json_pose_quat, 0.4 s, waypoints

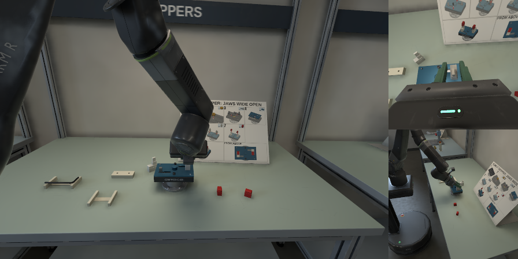R 561 -258 107, 76 4 -65, 5 -100 0, 30. Base. Camera -1 -278 396, 95 0 -32, 1 -100 4
{"arm": {"position": [0.561, -0.258, 0.107], "rotation": [0.010, -0.908, -0.025, -0.419], "gripper": 0.030}, "base": [0.000, 0.000, 0.000]}

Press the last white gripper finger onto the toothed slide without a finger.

{"arm": {"position": [0.555, -0.259, 0.137], "rotation": [0.011, -0.908, -0.025, -0.419], "gripper": 0.044}}
